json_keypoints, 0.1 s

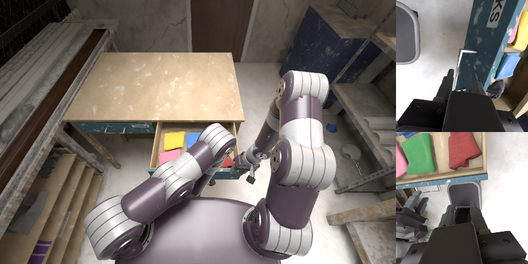R 315 -182 883, -1 25 -97, 1 -97 -25, 35. L 304 24 774, 46 2 -89, 89 1 46, 35. Base. Head 0 55. Camera 14 -2 1640, 57 0 -82, 0 -100 0
{"right": {"points": [316.1, -211.1, 999.7, 314.6, -155.2, 890.0, 315.4, -208.1, 876.6]}, "left": {"points": [249.4, 22.0, 880.8, 328.6, 24.4, 786.6, 279.8, 23.7, 761.6]}, "base": [0.0, 0.0, 0.000], "head": [-0.001, 0.961]}

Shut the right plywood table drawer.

{"right": {"points": [316.2, -210.9, 999.6, 314.6, -155.1, 890.0, 315.3, -208.0, 876.6]}, "left": {"points": [248.4, 22.7, 878.0, 328.1, 24.8, 784.2, 279.4, 24.2, 758.9]}, "head": [-0.003, 0.961]}
